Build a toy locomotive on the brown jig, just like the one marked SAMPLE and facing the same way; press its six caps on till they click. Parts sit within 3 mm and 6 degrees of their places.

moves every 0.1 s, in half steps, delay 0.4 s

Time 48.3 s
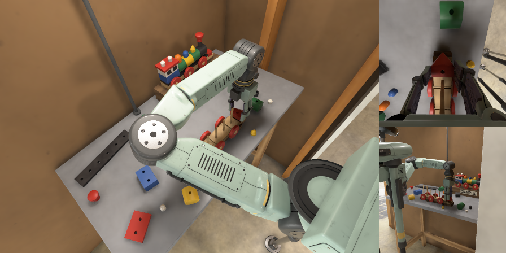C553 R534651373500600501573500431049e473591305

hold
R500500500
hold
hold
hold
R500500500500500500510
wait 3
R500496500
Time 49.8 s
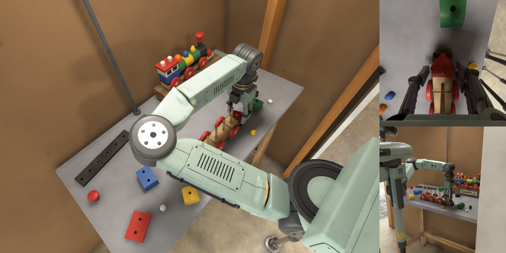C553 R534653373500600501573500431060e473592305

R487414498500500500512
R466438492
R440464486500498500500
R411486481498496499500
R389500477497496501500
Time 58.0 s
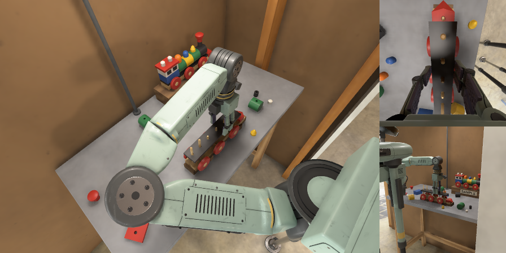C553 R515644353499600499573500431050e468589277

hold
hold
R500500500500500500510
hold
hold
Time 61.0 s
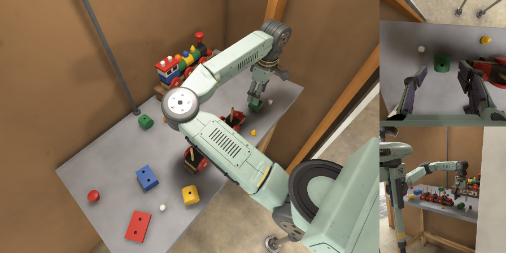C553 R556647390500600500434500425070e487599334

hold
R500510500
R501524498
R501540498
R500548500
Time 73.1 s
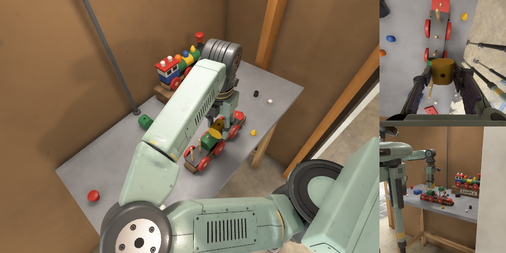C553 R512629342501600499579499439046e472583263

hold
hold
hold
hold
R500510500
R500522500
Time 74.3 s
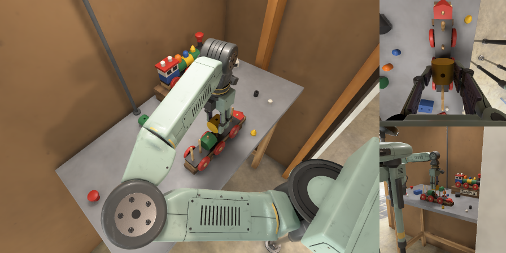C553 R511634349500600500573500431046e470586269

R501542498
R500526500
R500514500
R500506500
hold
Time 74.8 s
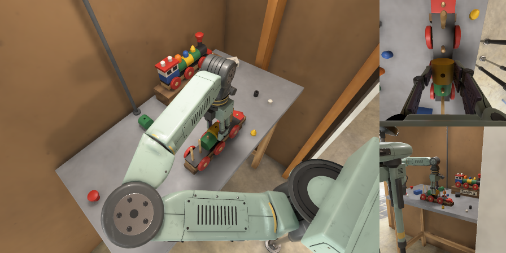C553 R511645349500600500573500431046e469589269

hold
R500500500
hold
hold
hold
R500500500500500500512
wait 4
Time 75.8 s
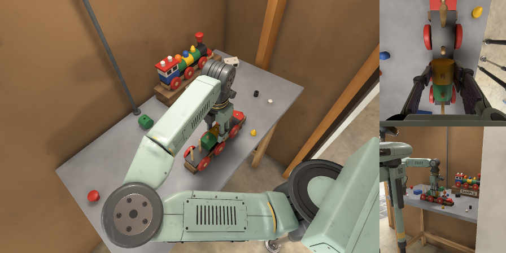C553 R511647349500600500573500431046e468591269

hold
R500496500
R500484500
R498464499
R495440502500502500500
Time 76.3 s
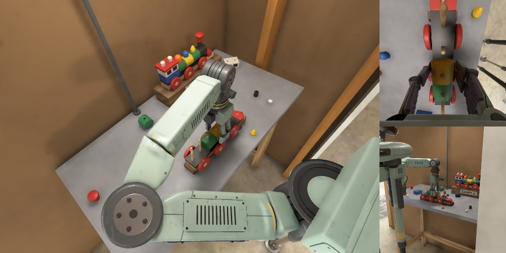C553 R511647349500600500573500431058e468591269

R486432506500510500512
R467448513500524500500
R440472522500538500500
R415492532498554499500
R398508539500566500500e488534516
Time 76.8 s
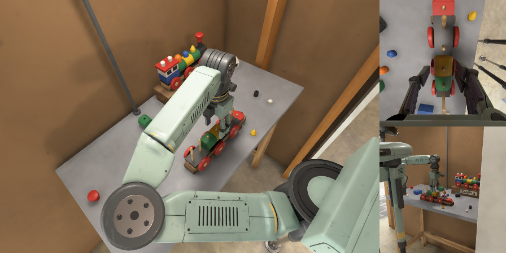C553 R510638349500600500572500430058e469588269

R386524542500574500500e491524513
R379532543501578503500e495514515
R378534545501578503500e496510522
R380534545502578501500e494520530
R377536546502580501500
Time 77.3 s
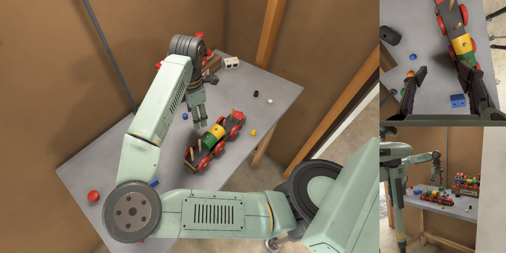C553 R491633357501600500533499406070e467593272

R380536544501576503500
R396532538503566504500
R415526532503554504500
R440518522501540503500
R462512515501526503500
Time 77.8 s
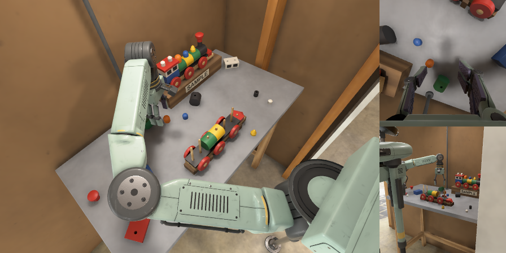C553 R459642369502600499463500407070e465599280

R480506508
R491502505501504503500
hold
hold
hold
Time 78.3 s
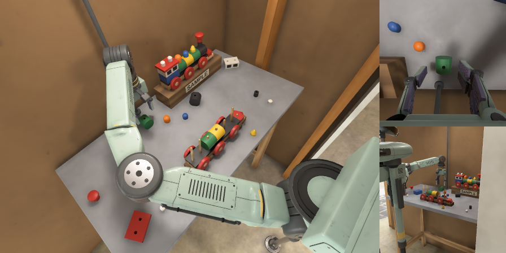C553 R442647375501600499431501428070e465604290

hold
R500510500
R500524500
R499540497
R499548497
R500544500502500501500
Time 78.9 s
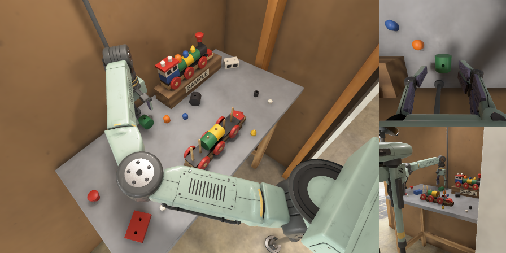C553 R441647376500600500430500428070e465604291

R500536500502500501466
R500520500
R500510500
hold
hold
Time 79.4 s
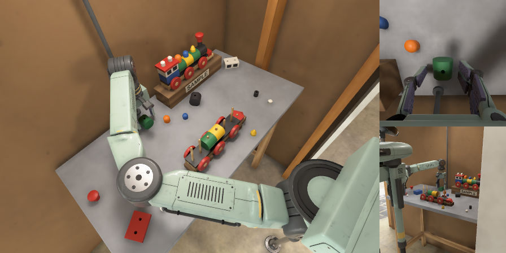C553 R441658375500600500430500428070e464609289

hold
hold
hold
hold
hold
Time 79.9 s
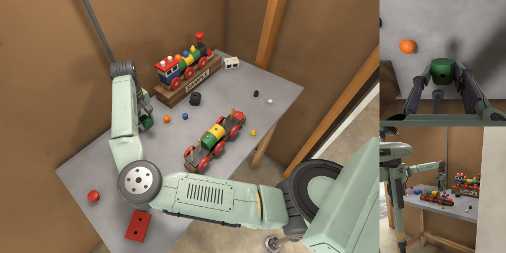C553 R441660375500600500430500428046e464610288

R503486499
R507472499500496500500
R522462495500486500500
R543456490498476499500
R565450485498462499500
R583448481500452500500
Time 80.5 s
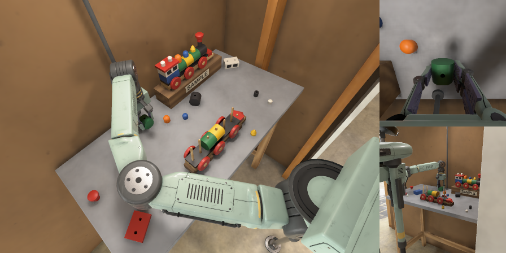C553 R441659375500600500430500428046e464610288

R601452476500442500500
R613456473501434498500
R617462475499432497500
R620462474499430497500
R620460474499430497500
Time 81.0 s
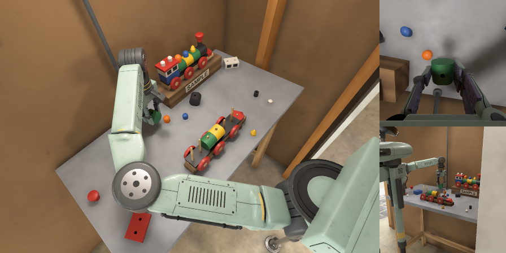C553 R454647372499600500452500412046e465603284

R621460472499430497500
R615462474499432497500
R617466475499432497500e514464507
R605476476501438498500e510478512
R588490479499448497500e505490516
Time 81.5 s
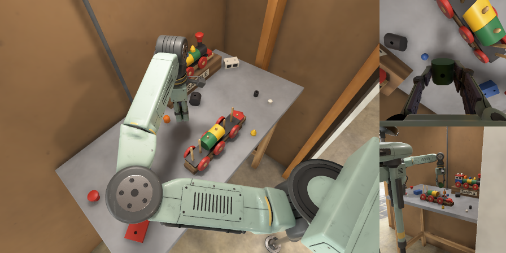C553 R485636365499600501512501401046e468591277

R565500485499462497500e499504520
R546504492501474498500e498506517
R524504496501486498500
R510502498
hold
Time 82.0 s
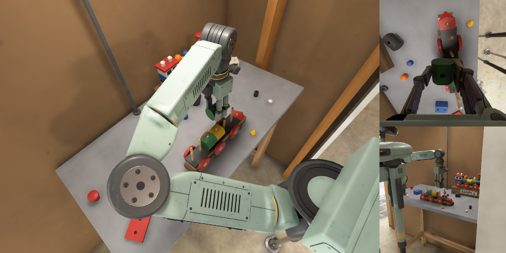C553 R513629358499600500563501423046e472582279

hold
hold
hold
hold
R500508500
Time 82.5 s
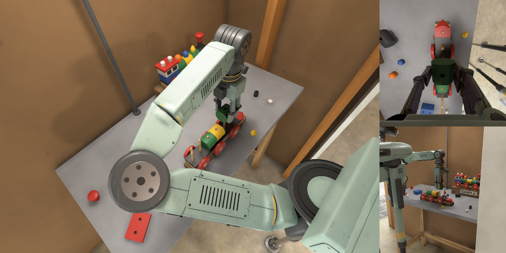C553 R519630357500600500572500431046e471582281

R500518500
R499522502
R499522502
R500528500
R501538498
R500546500
R500550500
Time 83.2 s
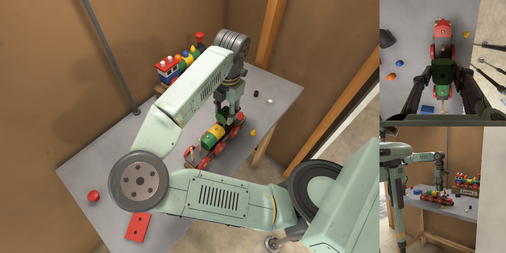C553 R519634357500600500572500431046e471584281

R500540500
R500528500
R500514500
R500506500
hold
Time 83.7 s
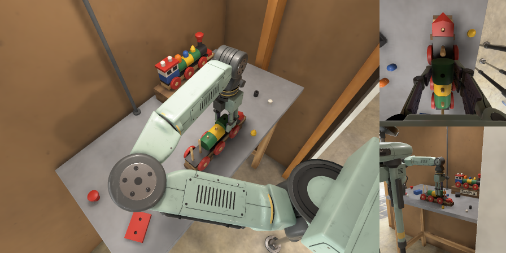C553 R519645357500600500572500431046e469588282

hold
R500500500
hold
hold
hold
R500500500500500500512
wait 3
R500496500
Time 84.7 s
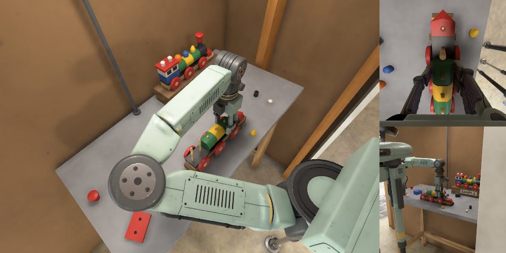C553 R519647357500600500572500431046e469589282

R500484500
R500468500
R497446501500498500500
R492434507500496500504
R477444520500492500500
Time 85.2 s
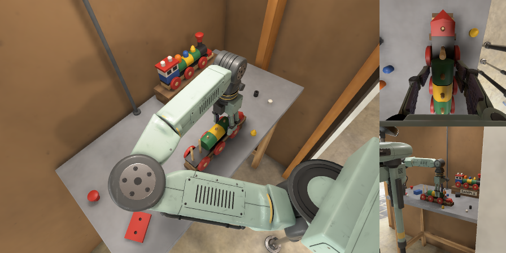C553 R519647357500600500572500431058e469589282

R458466535498484499500
R436486553498476499500
R424504568499472502500
R422524577501468503500
R430538588502466501500
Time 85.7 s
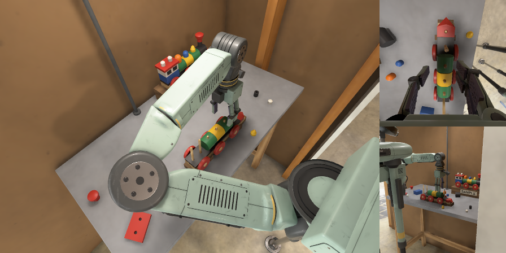C553 R517634359500600501574501433062e471584281

R451544600502468501500
R469544608502468501500
R484540601501470503500
R486534587501476503500
R490526566504482502500
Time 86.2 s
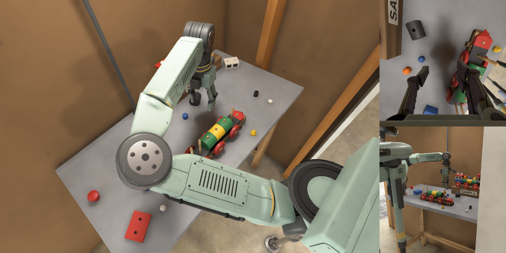C553 R497638380501600499591499458062e472586296

R493518541504488502500
R498508521
hold
R499502502
hold
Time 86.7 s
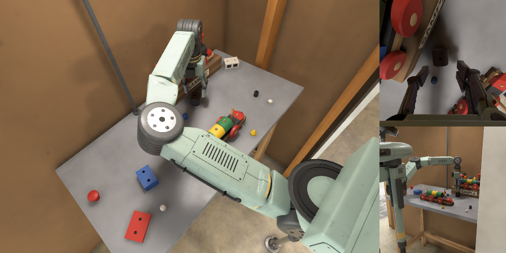C553 R493646402501600499598499479062e477590314

hold
hold
hold
R500510500500498500500
R500522500500496500500
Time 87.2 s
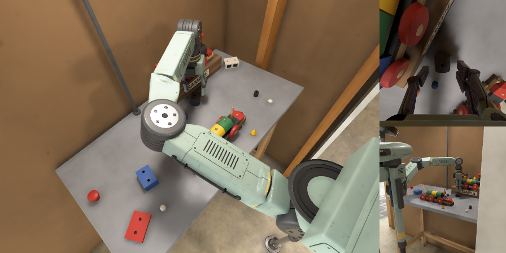C553 R493647404500600500598500480062e477591315

R498540499500496500500
R498550499500496500500
R498546499
R500534500
R500520500
R500510500
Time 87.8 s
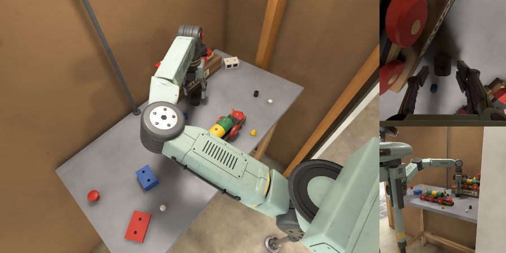C553 R493653404500600500598500482062e476592315

hold
hold
R500500500500500500474
hold
hold
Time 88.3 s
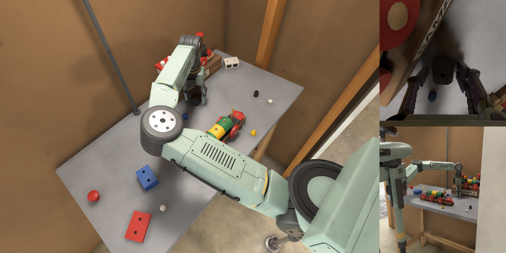C553 R493660404500600500599500483062e475596315

hold
hold
hold
hold
hold
hold
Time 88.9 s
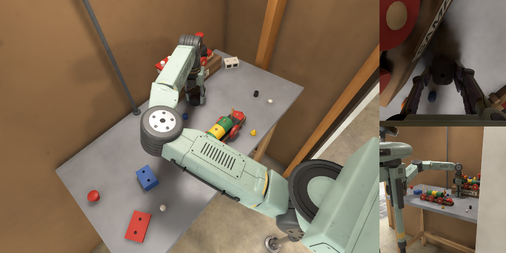C553 R493660404500600500599500483047e475596315

hold
R501486498
R505470494500502500500
R520452478500510500500
R535440461500518500500
R552428445500526500500
R562422433498530499500e497466456
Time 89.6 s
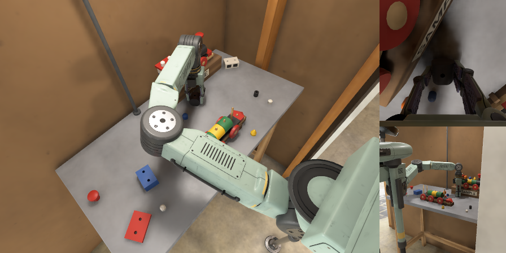C553 R493659403500600500599500483046e475596315

R568420424498534499500e490490462
R567420424498534499500e492492467
R562422428496532498500
R562428433496532498500
R557450439496528498500
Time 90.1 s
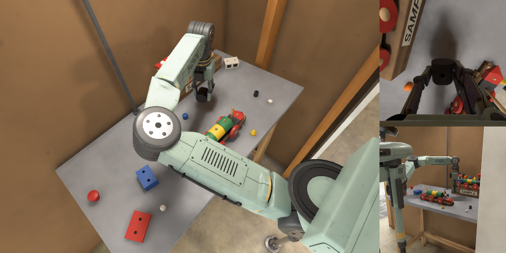C553 R503642392499600501594501466046e475587306

R553472442498526499500
R544494452498522499500
R534504463498518499500
R520506478498510499500
R509502491498504499500
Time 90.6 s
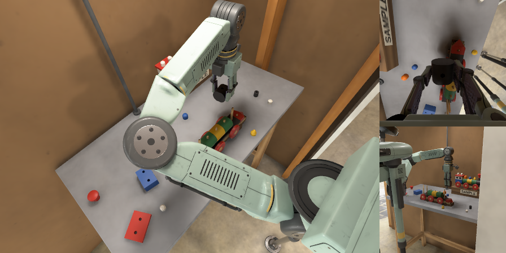C553 R520624373499600500580501440046e474582298

hold
hold
hold
hold
hold
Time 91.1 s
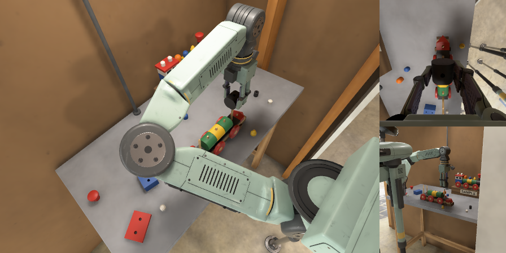C553 R527624365499600500572500430046e473582295

R500510500500498500500
R498522499
R498524499
R500520500503498499500
R502526501
R500534500500500500500
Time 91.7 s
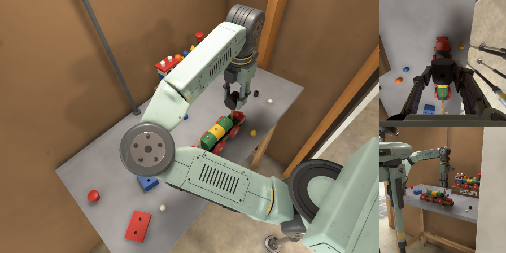C553 R527626365499600499572500431046e473583295

R500546500
R500554500
R501558498
R500554500
R500542500
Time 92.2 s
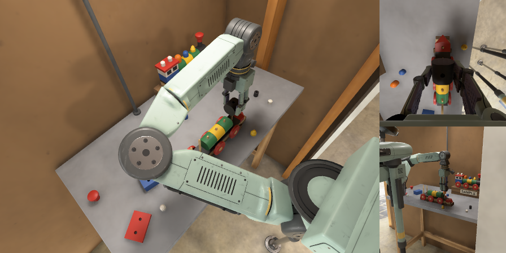C553 R527634365500600500573500431046e471587295

R500526500
R500514500
hold
R500502500
hold
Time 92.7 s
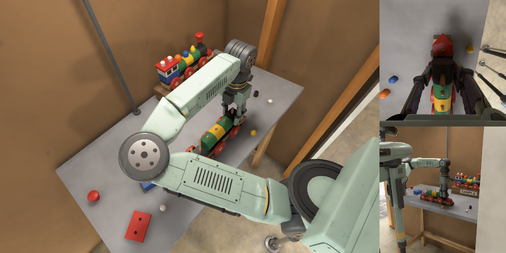C553 R527646365500600500572500431046e470592296

hold
R500500500
hold
hold
hold
R500500500500500500512
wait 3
R500496500
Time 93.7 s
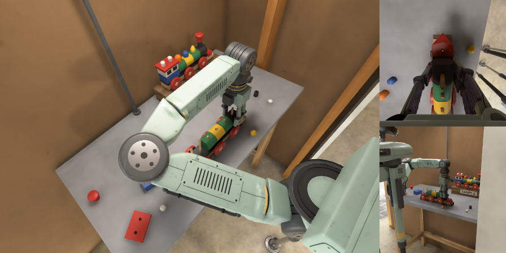C553 R527647365500600500572500431046e469592295

R500484500
R498466499500498500514
R494440495500496500500
R481422488500492500500
R463418475500482500500
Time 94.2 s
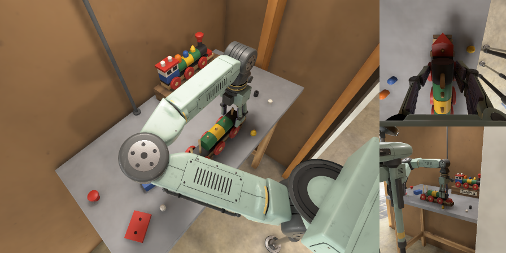C553 R527647365500600500572500431058e469592295

R444434464500472500500
R428460451500462500500
R415482442498456499500
R403492434498450499500
R398496432499448502500
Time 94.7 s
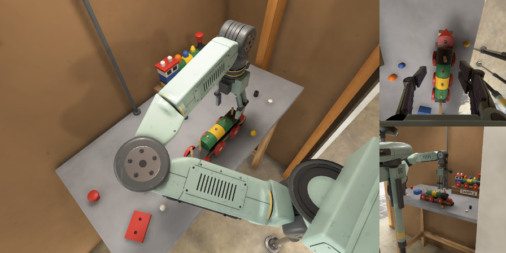C553 R520628360500600501581500441072e471585286

R399498433499448502500
R398500432499448502500
R397502434498448499500
R399512433498448499500
R405530435499450502500
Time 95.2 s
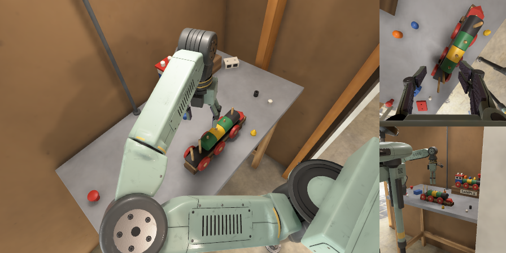C553 R497625345500600500597500477072e471586264

R407550439499454502500
R412570443499456502500
R424576451499462502500
R433574456499466502500
R443564463499472502500
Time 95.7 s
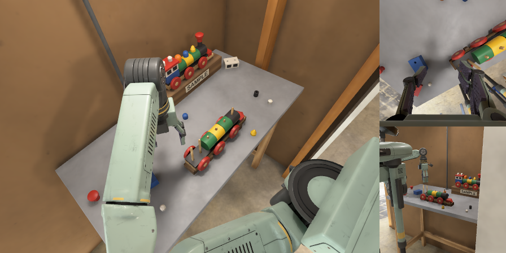C553 R470629328500600500597499524072e475590242

R460546473499480502500
R475530483499486502500
R488514492
hold
hold
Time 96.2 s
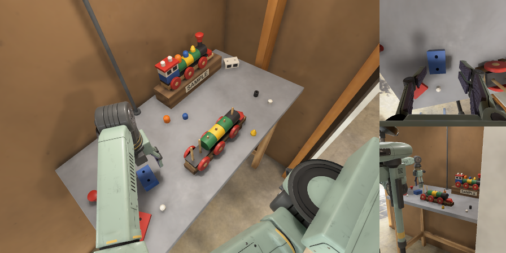C553 R452647316501600500585500553072e478598231

hold
R500500500
hold
hold
R500514500
